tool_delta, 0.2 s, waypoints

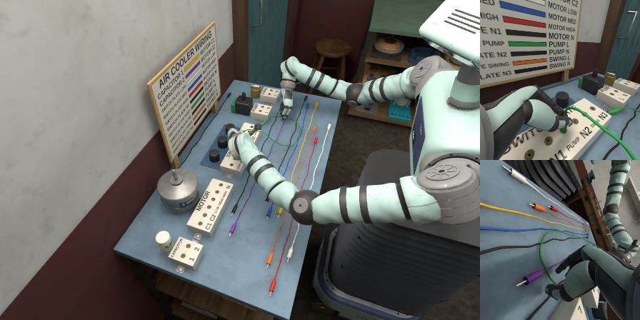R 170 800 996, -28 96 -2, 5 0 -100, 14, tips 13 20 104, 13 58 105, 6 36 63. L -1 752 816, 43 68 59, 80 1 -60, 0, tips 15 -32 105, 14 -45 106, 5 -38 52. Base. Camera 1581, -1 74 68, 100 2 0

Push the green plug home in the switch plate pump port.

R501499505500500500501t500500500i500501501m500500500 L490502509499499499500t498485495i502513495m500500500 B500500500
